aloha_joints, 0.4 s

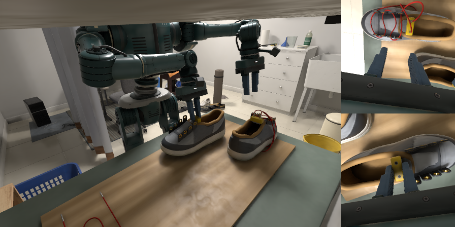R joints 80 12 -95 110 -116 89 -79, 377 24 139, 25 0 -97, -2 -100 -1, 18. L joints 90 60 -91 117 -100 83 -122, 446 245 209, 20 0 -98, 0 -100 0, 41. Torso joints 494. Base. Camera 832 -354 447, -77 46 -45, 53 85 -6
[1.573, 1.039, -1.593, 2.035, -1.745, 1.443, -2.129, 0.37, 1.396, 0.211, -1.666, 1.924, -2.027, 1.546, -1.386, 0.16, 0.494, 0.000, 0.000, 0.000]

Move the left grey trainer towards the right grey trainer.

[1.573, 1.039, -1.593, 2.036, -1.745, 1.442, -2.128, 0.37, 1.383, 0.115, -1.673, 1.829, -2.034, 1.537, -1.388, 0.00, 0.494, 0.000, 0.000, 0.000]
